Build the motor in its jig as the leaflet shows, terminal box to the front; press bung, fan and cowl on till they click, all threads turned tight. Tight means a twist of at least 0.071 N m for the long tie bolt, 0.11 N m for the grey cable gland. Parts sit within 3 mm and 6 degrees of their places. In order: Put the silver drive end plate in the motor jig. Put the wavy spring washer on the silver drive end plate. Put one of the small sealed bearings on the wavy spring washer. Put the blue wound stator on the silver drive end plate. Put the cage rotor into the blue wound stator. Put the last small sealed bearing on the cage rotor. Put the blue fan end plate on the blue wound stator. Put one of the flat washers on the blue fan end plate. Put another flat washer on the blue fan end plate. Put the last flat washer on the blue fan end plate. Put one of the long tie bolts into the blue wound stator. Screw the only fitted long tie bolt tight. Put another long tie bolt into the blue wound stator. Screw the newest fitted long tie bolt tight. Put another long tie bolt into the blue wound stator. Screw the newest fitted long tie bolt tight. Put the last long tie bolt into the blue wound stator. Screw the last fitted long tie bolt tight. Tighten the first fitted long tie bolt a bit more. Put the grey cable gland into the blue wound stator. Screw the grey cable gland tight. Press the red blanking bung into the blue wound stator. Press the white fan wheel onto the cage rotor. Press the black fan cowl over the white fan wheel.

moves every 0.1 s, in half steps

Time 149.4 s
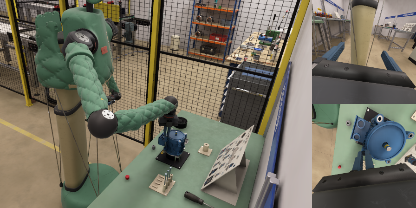C528 R529713550499600500599501513009e454633452 L395758717449496414415511551110e368653799

R499498497500490500509
R499498497500452500500
R498498499500412500500e511480497
R498498499501390498500
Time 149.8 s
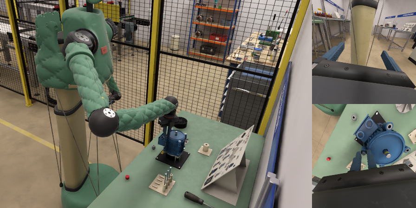C528 R529713550499600500584501554018e455631452 L395758717449496414414511551110e368653799

R498498499501388498500e513474498
R496498499500388500500
R498496499500386500500
R498496499500384500500e515478501
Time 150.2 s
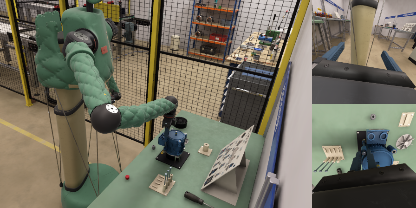C528 R529713550500600500518500598018e457627451 L395758717449496414414511551110e367653799

R496498499500386500500
R499496497500384500500
R498498499502386501500e513478500
R498498499502386501500
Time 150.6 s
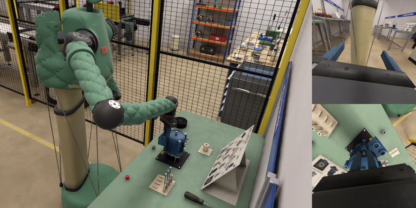C528 R529713550500600500440500580018e459622451 L395758717449496414415511551110e367653799

R499498497500388500500
R498498499500386500500e516478503
R498496499500386500500
R498496499500384500500
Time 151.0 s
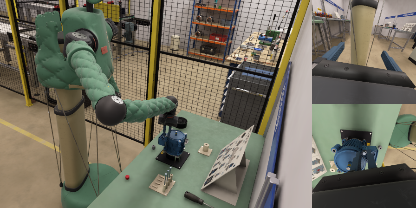C528 R530712550500600499400500509018e462617451 L395758717449496414415511551110e367653799

R496498499500384500500e512478502
R496498499502386501500
R499496497502386501500
R499498497500386500500e514476502
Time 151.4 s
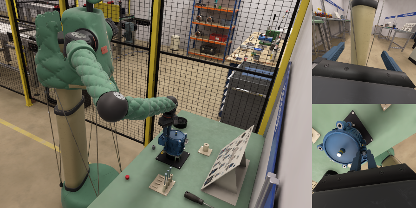C528 R529713550500600500427500432018e463613452 L395758717449496414414511551110e367653799

R498498499500384500500
R498498499500388500500
R498498499500388500500
R499496497500384500500e513478504
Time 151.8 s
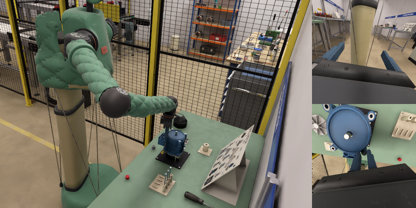C528 R530713550500600500501500400018e466609452 L395758717449496414415511551110e367653799

R496496499500388500500
R496498499500392500500e515474505
R498498499500424500500
R498498499500466500482
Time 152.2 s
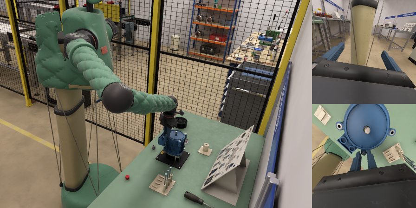C528 R530712550500600500561500421018e468604453 L395758717449496414415511551110e367653799

hold
R497498497500502500500
R497498497500538500500
R497498497500584500500
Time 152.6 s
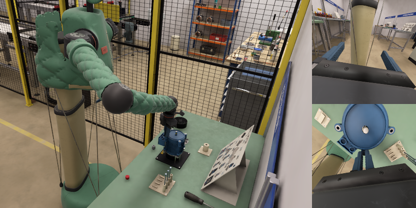C528 R529713550500600500546500411009e468605453 L395758717449496414414511551110e367653799

R499498497500610500500e494524500
R498498499500614500500
R498498499500612500500e494518498
R498498499500614500500
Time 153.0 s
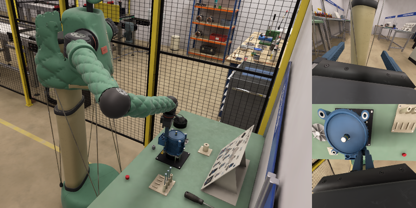C528 R529713550500600500466500406009e466609452 L395758717449497414415511551110e367653799

R498498499500614500500
R498498499500614500500e492524499
R498498499501614498500
R498498499501614498500e492520499
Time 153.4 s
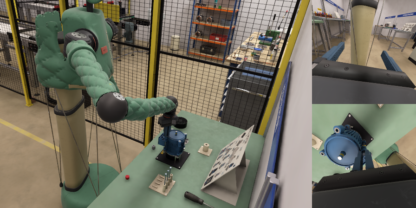C528 R529713549500600500408500462009e463614451 L395758717449497414415511551110e367653799

R498498499500614500500
R498498499500614500500
R498498499500614500500e493524502
R500498500501616498500
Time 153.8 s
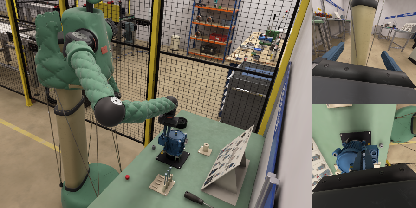C528 R529713549499600500410500544009e461619451 L395758717449496414415511551110e367653799

R500498500501614498500e495520503
R500498500498612499500
R500498500498612499500
R500498500501614498500e491520501
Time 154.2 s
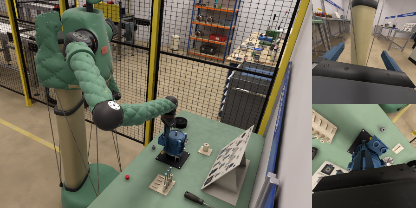C528 R529713550499600500471500596009e459623451 L395758717449496414415511551110e367653799

R500498500501614498500
R501498498499612497500
R501498498498616499500e491524501
R501498498500614500500
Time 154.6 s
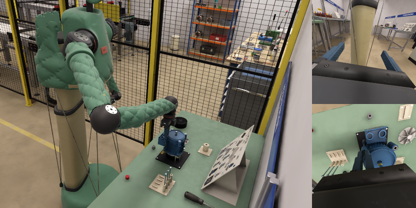C528 R529713550499600500552500585009e457628451 L395758717449496414414511551110e367653799

R501498498500614500500
R501498498499612497500e493518502
R501498498498612499500
R501498498500584500500
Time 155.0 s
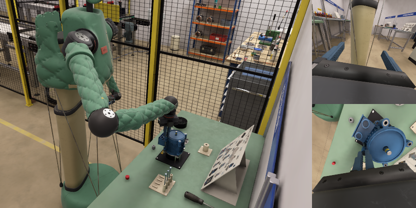C528 R529713550499600500598501522009e454632452 L395758717449496414414511551110e367653799

R499498497500542500500
hold
hold
R499498497499498497510
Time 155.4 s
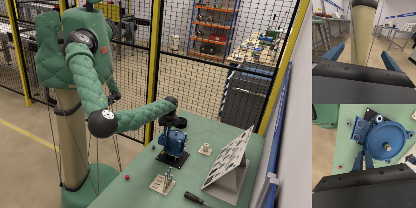C528 R529713550499600501599501512009e454633452 L395758717449496414415511551110e368653799

R499498497499498497509
R499498497500498500500
hold
hold
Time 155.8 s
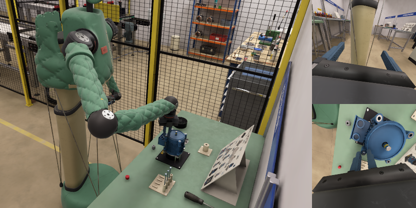C528 R529713550499600500599501512018e454633452 L395758717449496414415511551110e368653799

hold
hold
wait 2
R498476493500494500500
R499454485500484500500
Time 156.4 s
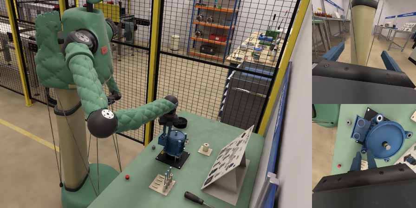C528 R529710549499600500599501516018e453633451 L395758717449496414415511551110e368653799

R502454469500462500500
R503466453500440500500e481460479
R501482444500430500500e476462477
R502492442500428500503e473468479
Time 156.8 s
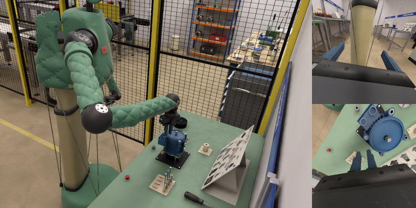C528 R530704539499600500583501556018e449625447 L395758717449496414415511551110e368653799

R501500444500430500500e474478483
R503502444500430500500e477480486
R503508444500428500500e475482486
R503510444500428500500e477480486
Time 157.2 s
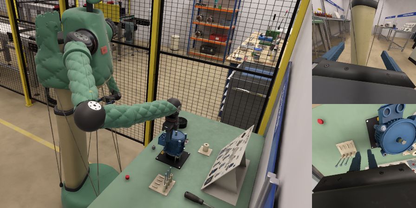C528 R531706528499600500545501589021e444620444 L395758717449497414414511551110e367653799

R503510444500430500500
R502510442500430500500
R501512444501430498500
R501512444501428498500
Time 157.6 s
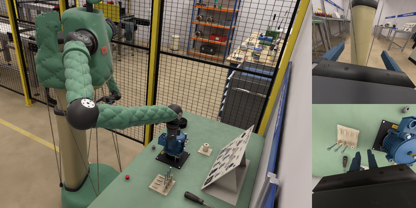C528 R532709515500600500495500600021e438617441 L395758717449497414415511551110e368653799

R501514444500428500500
R503514446500430500500
R503514444500428500500
R503514444500428500500e489486494
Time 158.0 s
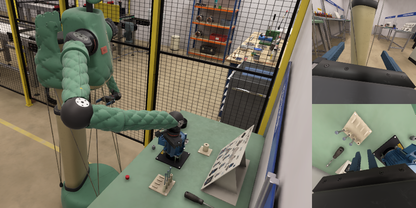C528 R533712504500600500446500584021e434615440 L395758717449497414414511551110e368653799

R503516446500430500500
R502518448500432500500
R501520458500444500500
R500518468500460500500
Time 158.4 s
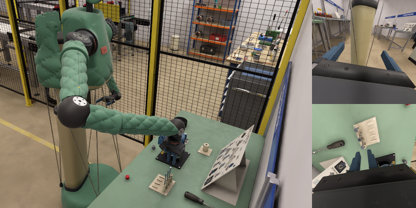C528 R534717494500600500415500552021e431614439 L395758717449497414414511551110e368653799

R499510483500478500500
hold
R499496502
hold
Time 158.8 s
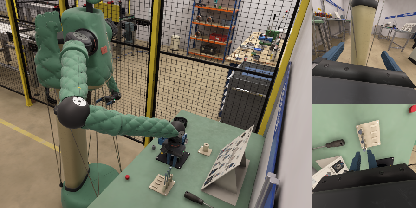C528 R534718492499600500412500547021e431614439 L395758717449497414415511551110e368653799

hold
hold
hold
R497496501
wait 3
R497514503501494498500
R497530503501490498500
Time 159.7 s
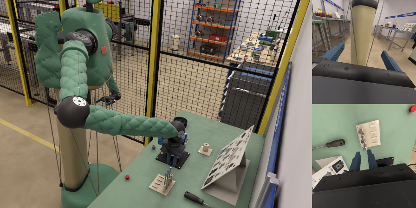C528 R534718493500600500411500546021e431614439 L395758717449497414415511551110e368653799

R495534503500492500500
R497526501
R497514501
R499502502498500499479
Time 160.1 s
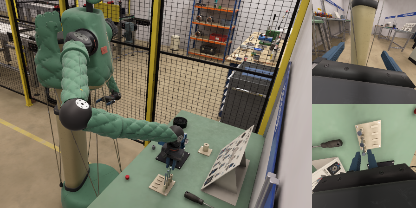C528 R534725493500600500410500543021e432617440 L395758717449497414415511551110e368653799

hold
R497496501500498500500
R498496499
hold
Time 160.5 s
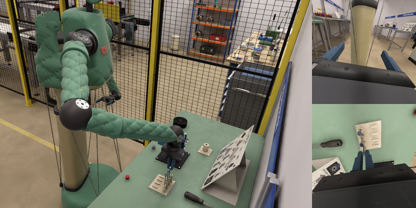C528 R534725493500600500409500542009e433617440 L395758717449497414415511551110e368653799

hold
hold
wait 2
R497472501
R497446501
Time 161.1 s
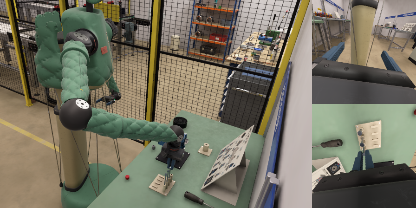C528 R534723493500600500409500542009e432616439 L395758717449497414415511551110e368653799

R499424502e490472492
R497416501e488468492
R499408502e488466492
R500408506500494500500
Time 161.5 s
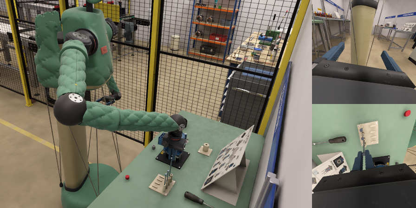C528 R534706493500600500409500542009e429610438 L395758717449497414414511551110e368653799

R508408526500472500500
R519416546500450500500
R528432562499436502500
R529450566499428502500
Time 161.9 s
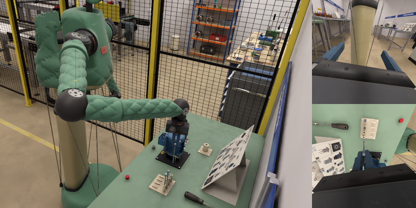C528 R538689501500600500401500512009e432606438 L395758717449497414414511551110e368653799

R530462571500426500500
R528470570500426500500e558496517
R526474569502426501500e561496520
R528474570502424501500e564498523
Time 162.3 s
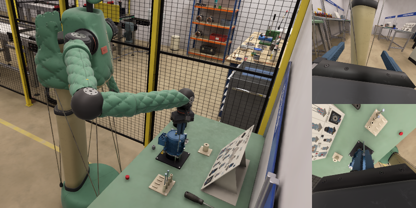C528 R544683516500600500410500457009e445606442 L395758717449497414415511551110e368653799

R526480567500426500500e563498525
R528480568501426498500
R528484568500426500500
R529486566500426500500
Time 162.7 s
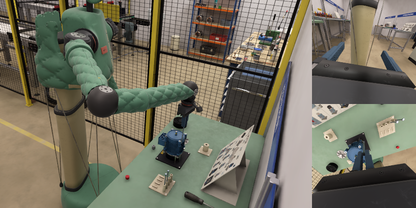C528 R550679530500600500445500417009e457605447 L395758717449497414415511551110e367653799

R530484569500424500500
R528486568501424498500
R528488568501424498500e567496541
R526490567500426500500e565492540
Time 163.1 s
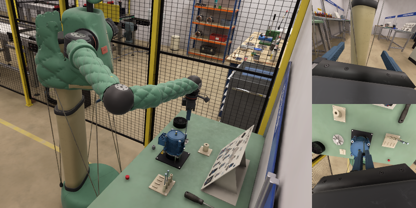C528 R557677545500600500498500400009e471605455 L395758717449496414415511551110e367653799

R527494566500428500500
R526500563500430500500
R521510547500446500500
R512516529501464498500
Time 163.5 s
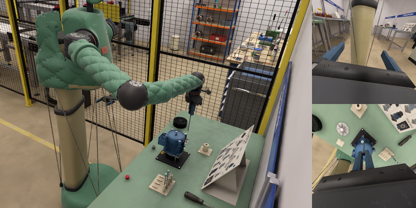C528 R563678558500600500544500410009e482605463 L395758717449496414415511551110e367653799

R504512514503482499500
hold
R497496497500498500500
hold
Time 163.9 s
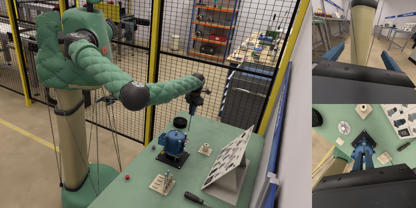C528 R564679560500600501552500414009e483606464 L395758717449497414415511551110e367653799

hold
hold
hold
hold
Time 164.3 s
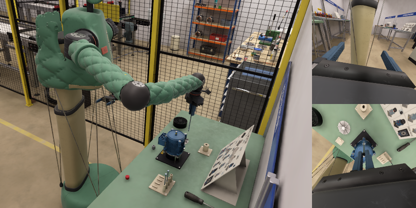C528 R564679560500600500552500415009e484606464 L395758717449496414414511551110e367653799

R496498494
hold
hold
hold
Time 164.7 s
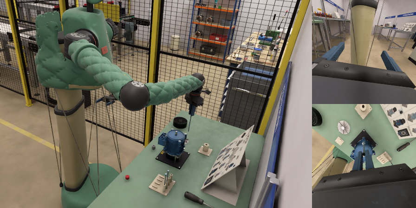C528 R564680560500600500552500415009e483606464 L395758717449496414415511551110e367653799

hold
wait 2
R491500495
R483502494
R479504493
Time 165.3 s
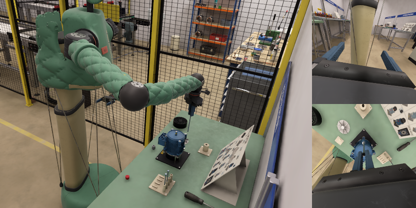C528 R562680559500600500552500415009e482607463 L395758717449496414415511551110e367653799

R480506496
R488508498
R494510498
R498512499
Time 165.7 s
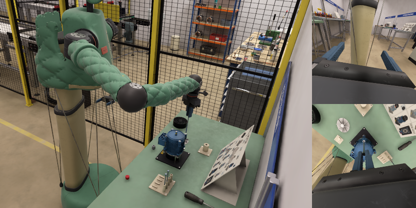C528 R560682559500600500552500415009e481608462 L395758717449496414414511551110e367653799

R498512499
R496506499
R497504497
hold
